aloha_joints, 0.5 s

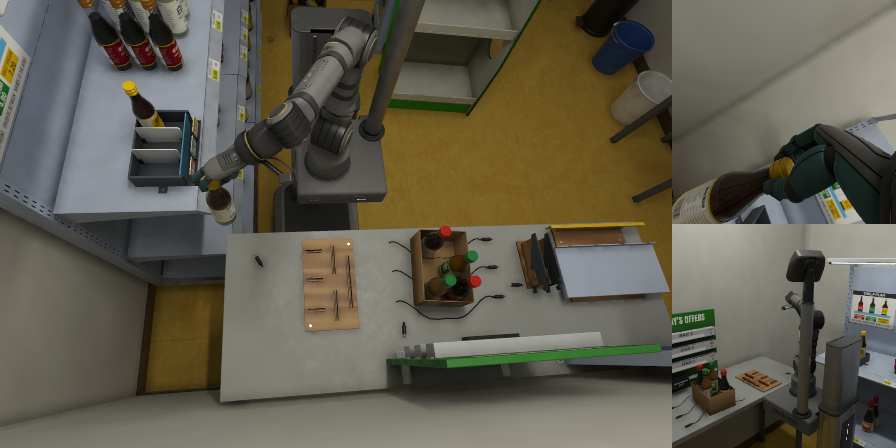R joints 29 -24 -1 109 -48 58 45, 302 -276 413, -7 -40 -91, 41 -85 34, 23, tips 13 20 105, 18 55 105, 3 56 106. Torso joints 535. Base. Camera 650 -109 1098, -34 11 -93, 7 99 9
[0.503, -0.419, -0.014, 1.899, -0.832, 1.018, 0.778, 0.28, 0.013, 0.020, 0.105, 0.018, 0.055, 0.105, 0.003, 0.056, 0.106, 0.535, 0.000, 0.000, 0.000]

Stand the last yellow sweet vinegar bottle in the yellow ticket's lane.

[0.669, -0.277, -0.060, 1.783, -0.954, 1.185, 0.972, 0.09, 0.012, 0.042, 0.099, 0.018, 0.050, 0.104, 0.004, 0.042, 0.100, 0.535, 0.000, 0.000, 0.000]
